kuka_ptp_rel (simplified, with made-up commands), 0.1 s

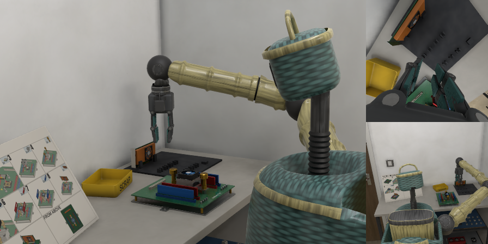R joints 120 56 75 82 -74 -103 -92, 784 -460 138, -1 1 -100, -88 -47 0, 33. Torso joints 404. Base. Camera -400 1155 642, 55 -81 -22, -83 -56 -3

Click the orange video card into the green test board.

PTP_REL {A1 -1.06, A2 -2.45, A3 -0.40, A4 -5.30, A5 -0.67, A6 0.29, A7 3.88}
SET_torso({t1 1.3})
